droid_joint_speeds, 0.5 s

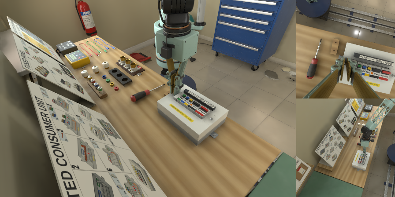R joints -22 39 99 -1 42 43, 768 293 92, 0 -1 -100, 35 94 0, 7. Torso joints 41. Base. Camera 1275 465 534, -63 -39 -67, -44 89 -10

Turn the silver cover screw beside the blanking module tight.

[0.02, -0.01, 0.02, 0.01, -0.03, -1.49, 0.93, 0.000, 0.000, 0.000, 0.000]
